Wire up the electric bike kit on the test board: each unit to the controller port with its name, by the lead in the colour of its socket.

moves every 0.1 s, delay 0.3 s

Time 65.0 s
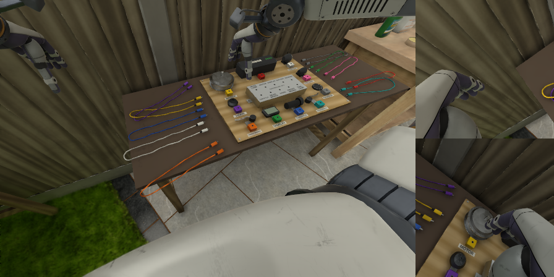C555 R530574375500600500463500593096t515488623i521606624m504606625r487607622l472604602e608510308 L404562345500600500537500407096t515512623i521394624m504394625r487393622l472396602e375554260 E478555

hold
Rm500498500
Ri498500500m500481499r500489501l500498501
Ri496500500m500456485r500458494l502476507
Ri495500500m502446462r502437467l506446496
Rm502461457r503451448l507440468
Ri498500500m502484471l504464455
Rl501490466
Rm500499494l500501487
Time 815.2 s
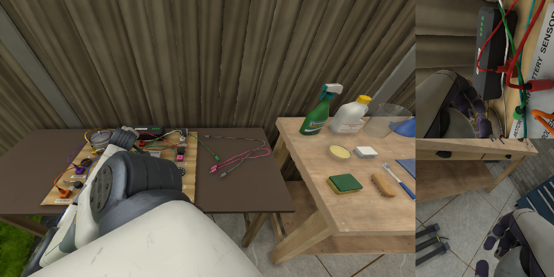C544 R636589173500600500585500552006t518532606i518562608m507544574r490540566l478539559e563573106 L406635382433573516477500403004t518467605i518440606m506456574r490460565l479461559e416613272 E558543

L500514500
L500509500
hold
L500500500
hold
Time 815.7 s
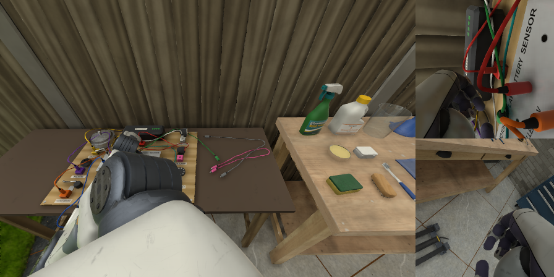C544 R636589173500600500585500552006t518532606i518562608m507544574r490540566l478539559e563573106 L406642382433573516477500403009t517470606i518436608m506456574r490460566l479461560e419615271 E558543

hold
L500504500
L499508499
L499511499501499501500
L500510499
L500509499500500500500
L500507499
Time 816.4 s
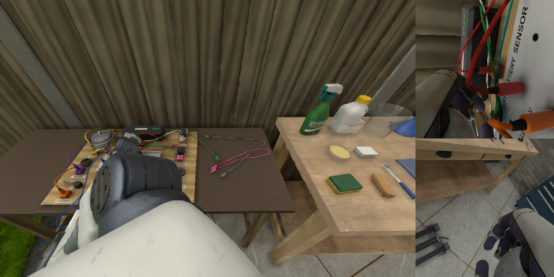C544 R636589173500600500585500552006t518532606i518562608m507544574r490540566l478539559e563573106 L406644381433573516477500403009t517470606i518436608m506456574r490460566l479461560e420616270 E558543

hold
L500502500
hold
hold
hold
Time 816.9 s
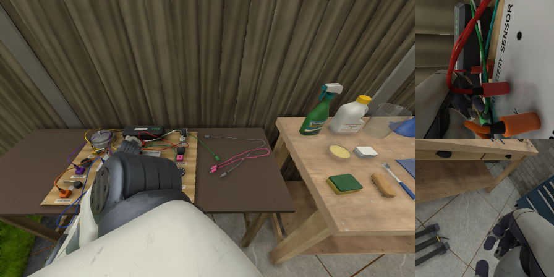C544 R636589173500600500585500552006t518532606i518562608m507544574r490540566l478539559e563573106 L406647381433572516477500403009t517470606i518436608m506456574r490460566l479461560e421618269 E558543

hold
L500501500
hold
Lt501501501
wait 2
Lt500495500i500505500
L500501500
Li501505500
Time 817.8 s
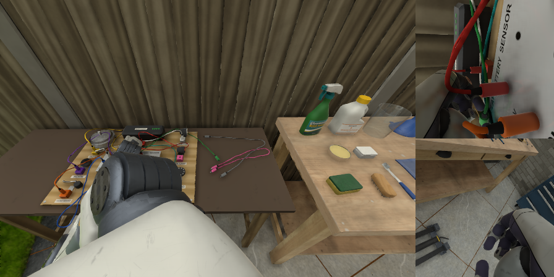C544 R636589173500600500585500552006t518532606i518562608m507544574r490540566l478539559e563573106 L406648381433573516477500403009t517470606i518436608m506456574r490460566l479461560e421618269 E558543

Li501505500
Lt501501500i500501500
Lt502490494i502511493m500500498r500500498l500500499
Lt504479487i505521485m500500497r500500497l500500497
Lt505472481i506526479m500500497r500500497
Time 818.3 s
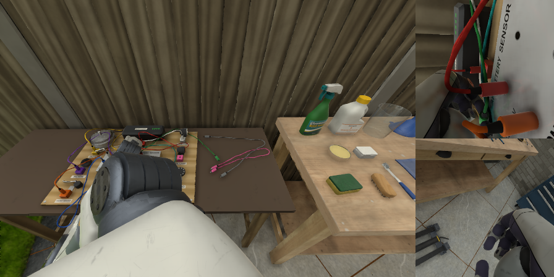C544 R636589173500600500585500552006t518532606i518562608m507544574r490540566l478539559e563573106 L406648381433573516477500403003t516467607i518441609m506456574r490460566l479461560e421618269 E558543

Lm500500497r500500497l501500497
Lt505472480m500500497r500500497
Li506527477m500500497r500500497l500500498
Lt505472479m500500497r500500497l500500498
hold
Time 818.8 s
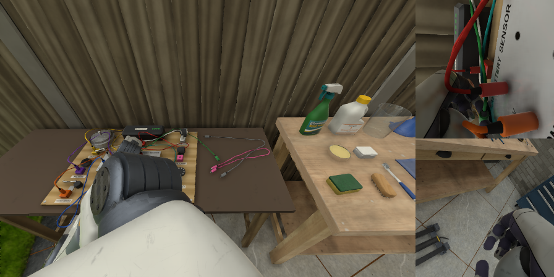C544 R636589173500600500585500552006t518532606i518562608m507544574r490540566l478539559e563573106 L406648381433573516477500403001t517465606i519442609m506456570r490460562l479461556e421618270 E558543

Lm500500497r500499497l500499498
hold
Lt505472479i506528477m500500497l500499498
hold
L500500501i506529476m500499498r499499499l500499499
L499494501498501496500
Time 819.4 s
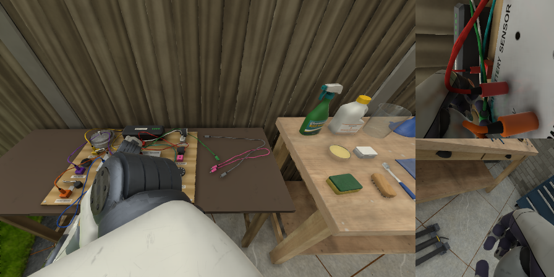C544 R636589173500600500585500552006t518532606i518562608m507544574r490540566l478539559e563573106 L406648381433573516477500403001t517465606i519442609m506456565r490459557l479460553e421618270 E558543

L499488500496503492500
L500487499494505487500i507529475r500498499
L501491497493506484500
L502494496492506482500
L502494497492507482500e489488506
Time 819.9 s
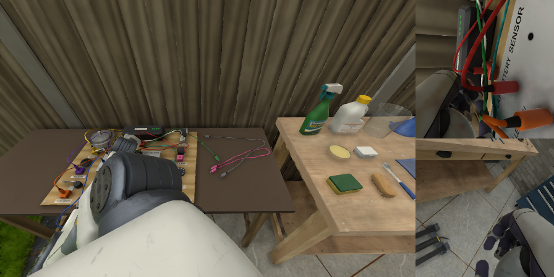C544 R636589173500600500585500552006t518532606i518562608m507544574r490540566l478539559e563573105 L406645381439578515475498403001t516464606i519441609m506455562r490458556l478458551e418615270 E558543

L502495497492507481500e497497509
L502495498492507481500e503505512
L502496497491507481500e499500514
L502496497491507481500e496496514
L501497497492507482500
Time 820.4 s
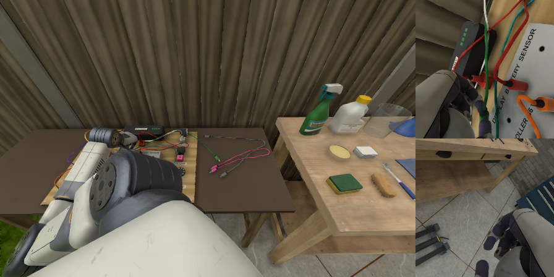C544 R636589173500600500585500552006t518532606i518562608m507544574r490540566l478539559e563573106 L408643379466594508463495407001t516464606i518441609m506455562r490457556l478458551e411607273 E558543

L501499497492507482500
L501501497492507482500
L501502497491507481500
L501502497492507482500
L501502498492507482500
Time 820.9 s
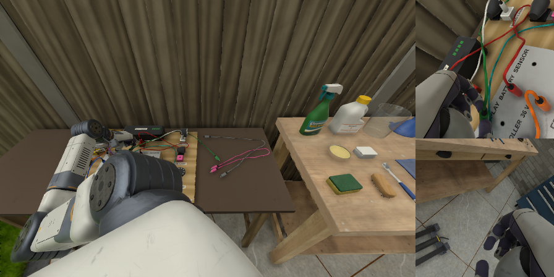C544 R636589173500600500585500552006t518532606i518562608m507544574r490540566l478539559e563573106 L410642377497600496450495413001t516464606i518441609m506455562r490457556l478458551e409606280 E558543

L500502498492506482500
L500502497491506483500
L500502498493505486500
L501501498495504490500
L501501499497502494500
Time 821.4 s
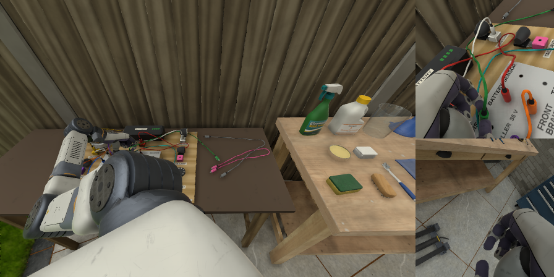C544 R636589173500600500585500552006t518532606i518562608m507544574r490540566l478539559e563573106 L411643375527595481440501420001t516464606i518441609m506455562r490457556l478458551e409604290 E558543

L500500499499501498500
hold
hold
hold
hold
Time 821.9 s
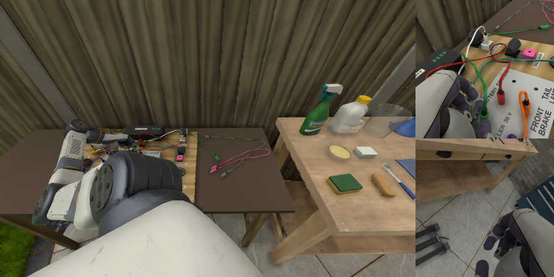C544 R636589173500600500585500552006t518532606i518562608m507544574r490540566l478539559e563573106 L412643374537589474436504423001t516464606i518441609m506455562r490457556l478458551e409602297 E558543

hold
L499502500497502497500
L499504501494504495500
L500505502495504496500
L500504501
L500502500
hold
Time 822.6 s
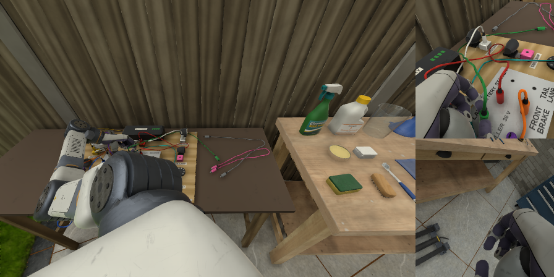C544 R636589173500600500585500552006t518532606i518562608m507544574r490540566l478539559e563573106 L412644374539587470435503424001t516464606i518441609m506455562r490457556l478458551e409601300 E558543

hold
hold
hold
L500501500
L500502499
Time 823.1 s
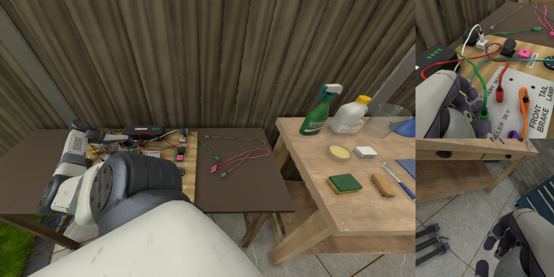C544 R636589173500600500585500552006t518532606i518562608m507544574r490540566l478539559e563573106 L412645374540586467433502425001t516464606i518441609m506455562r490457556l478458551e409601302 E558543

hold
L500502500
L500500501
hold
hold
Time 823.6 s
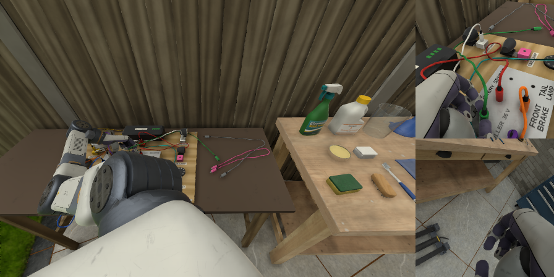C544 R636589173500600500585500552006t518532606i518562608m507544574r490540566l478539559e563573106 L412645374540586467433502425001t517464606i518441609m506455562r490457556l478458551e409601302 E558543

hold
hold
hold
hold
hold
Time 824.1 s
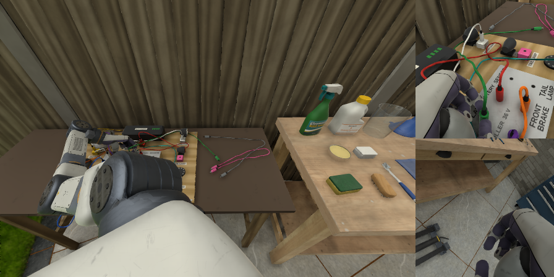C544 R636589173500600500585500552006t518532606i518562608m507544574r490540566l478539559e563573106 L412645374540586467434502425001t517464606i518441609m506455562r490457556l478458551e409601302 E558543

L500501500
L500502500
L500502500
L500503500
hold
hold
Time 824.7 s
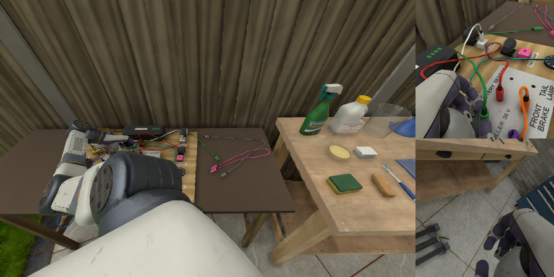C544 R636589173500600500585500552006t518532606i518562608m507544574r490540566l478539559e563573106 L412645374540586467433502425001t517464607i518441609m506455562r490457556l478458551e409601302 E558543

hold
L500502501500501500500t504475481i506527479
L500502501501502501500t503478485i505524483l500500499
L499502501503503501500t503482489i504520487
L499502500504504502500t502484491i503518489
L499502501504504503500t502485492i503517490
L499503501503503504500t501486493i502515491
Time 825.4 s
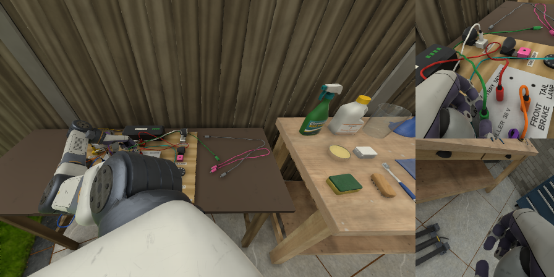C544 R636589173500600500585500552006t518532606i518562608m507544574r490540566l478539559e563573106 L412645375539586467433503426001t517465607i519442609m506455562r490457556l478458551e410601303 E558543

L499503501504502503500t501487493
L499502500504502503500i502513492
L499502501t501488494
L499502501501501501500
hold
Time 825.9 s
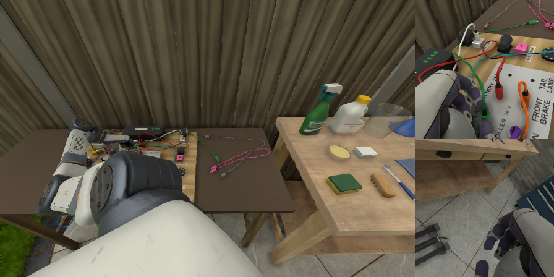C544 R636589173500600500585500552006t518532606i518562608m507544574r490540566l478539559e563573106 L411646375533590471428504430001t518465607i521443609m506455562r490457556l478458550e409601302 E558543

Li503512493
Lt500488494
Lt502481489i502518487m500500501r500500501l501500501
L500502501t504473481i499523481m500500502
Lt505470478i500526477m500500501
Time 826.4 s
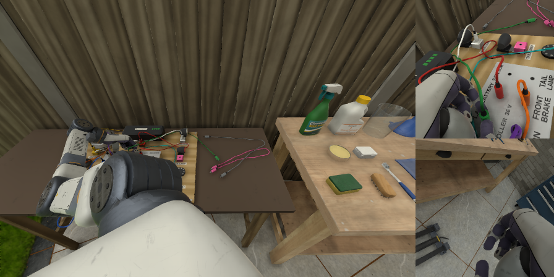C544 R636589173500600500585500552006t518532606i518562608m507544574r490540566l478539559e563573106 L411646375531591473427504432002t518466607i521443609m506455562r490457556l478458550e409601301 E558543

L499503501501498499500i505528474
L498504501501497499500m500500499r500500499
L498505501500496499500t506470477i507529474
L499506501500495500500
L499507501500493500500
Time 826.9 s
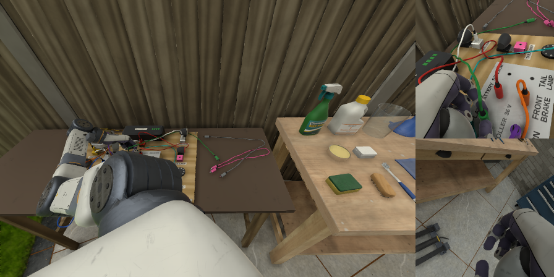C544 R636589173500600500585500552006t518532606i518562608m507544574r490540566l478539559e563573106 L411646375532591473428505431001t517465607i519442610m506455564r490457557l478458551e409601301 E558543

L499507501500492500500
L499507500500493500500
L499507500500495500500
hold
hold
